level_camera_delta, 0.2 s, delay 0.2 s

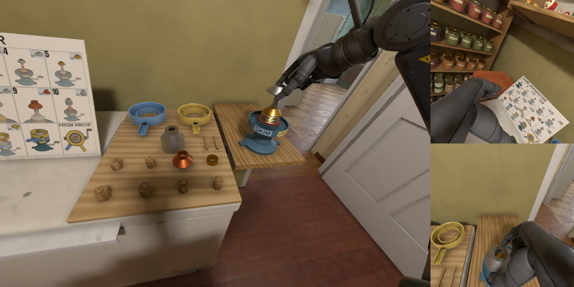R 185 121 390, -50 86 12, 21 -1 98, 36, tips 14 11 124, 15 79 125, 6 44 66, -10 42 59, -22 40 53. L -364 -93 -96, 6 46 88, 100 1 -8, 96, tips 15 12 123, 21 -106 124, 4 -106 125, -13 -107 122, -28 -104 102. Base. Head -20 24. Camera 330, 6 64 77, 100 -10 0

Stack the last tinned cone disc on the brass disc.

R520504525500514499485t500506500i501495500m500500501r500500500l500500500 L500500500500500500500 B500500500
